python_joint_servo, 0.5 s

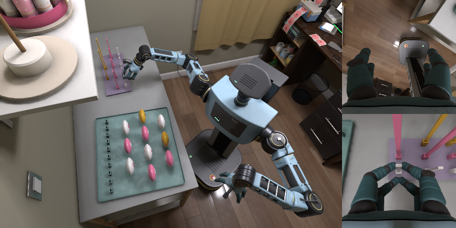R joints 118 136 -92 109 -103 75 -91, 268 -672 111, 54 -29 -79, -47 -89 0, 6, tips 19 -12 131, 19 11 131, -19 5 130, -19 -5 130. L joints 82 65 -59 131 -77 110 -23, 345 222 140, 0 0 -100, 0 -100 0, 112, tips 19 66 131, 19 -66 131, -19 -66 131, -19 66 131. Torso joints 550. Base. Camera 715 155 1157, -38 -35 -86, -72 70 3
right.servo_j([2.067, 2.375, -1.611, 1.909, -1.803, 1.312, -1.595])
right.gripper.move(0.006)
right.move_thumb(0.019, -0.012, 0.131)
right.move_index(0.019, 0.011, 0.131)
right.move_middle(-0.019, 0.005, 0.130)
right.move_ring(-0.019, -0.005, 0.130)
left.servo_j([1.425, 1.136, -1.036, 2.286, -1.344, 1.912, -0.398])
left.gripper.move(0.112)
left.move_thumb(0.019, 0.066, 0.131)
left.move_index(0.019, -0.066, 0.131)
left.move_middle(-0.019, -0.066, 0.131)
left.move_ring(-0.019, 0.066, 0.131)
torso.move(0.550)
base.move(0.000, 0.000, 0.000)

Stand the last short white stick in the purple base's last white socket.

right.servo_j([2.065, 2.392, -1.645, 1.914, -1.813, 1.276, -1.598])
right.gripper.move(0.000)
right.move_thumb(0.019, 0.000, 0.126)
right.move_index(0.019, -0.007, 0.122)
right.move_middle(-0.019, -0.009, 0.122)
right.move_ring(-0.019, 0.009, 0.122)
